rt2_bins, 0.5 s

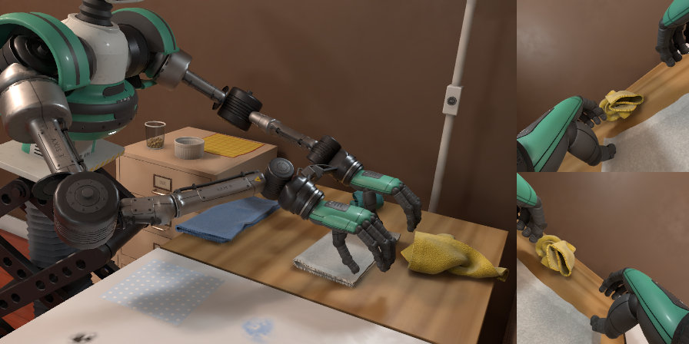R 700 -152 222, 46 -8 -89, 87 -14 46, 44, tips 15 17 124, 21 77 125, 4 77 125, -13 77 122, -28 79 109. L 744 35 217, 47 -13 -87, -84 25 -49, 45, tips 15 -17 124, 21 -77 125, 4 -77 125, -13 -77 122, -28 -79 109. Base. Camera 694 -1023 670, -22 92 -33, 97 25 7

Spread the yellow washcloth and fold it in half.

0 128 127 163 128 128 128 137 128 128 128 128 128 128 128 128 128 128 128 128 128 128 128 134 133 165 127 128 128 136 128 128 128 128 128 128 128 128 128 128 128 128 128 128 128 128 128 128
